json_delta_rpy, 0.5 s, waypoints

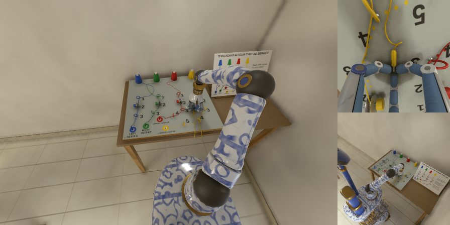R 537 -90 781, -6 2 -100, 67 74 -3, 13, tips 0 -15 133, 13 7 133, -13 8 133. Base. Head -6 51. Camera 15 142 1427, 62 -7 -78, -11 -99 0

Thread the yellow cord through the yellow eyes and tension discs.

{"arm": {"position": {"x": -0.1, "y": 0.0, "z": -0.1}, "grip": 0.00, "thumb": {"thumb_x": 0.0, "thumb_y": 9.1, "thumb_z": 0.0}, "index": {"index_x": -7.5, "index_y": -4.5, "index_z": 0.2}, "middle": {"middle_x": 8.6, "middle_y": -5.1, "middle_z": 0.2}}, "base": {"forward": 0.0, "left": -0.1, "turn_left": 0.0}, "head": {"pan": 0.1, "tilt": 0.0}}
